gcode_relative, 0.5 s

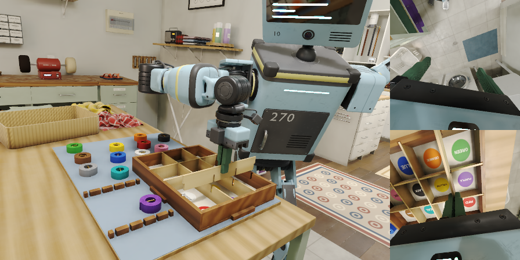R 442 -340 985, 0 0 -100, 84 54 0, 3. L 418 345 1223, 0 0 -100, 0 100 0, 110. Base. Camera 1077 -486 1278, -95 10 -29, 8 99 8

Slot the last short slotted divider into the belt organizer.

T1 G91 G1 X-0.2 Y-0.2 Z-5.3 A0.0 B0.0 C0.0 S0.0
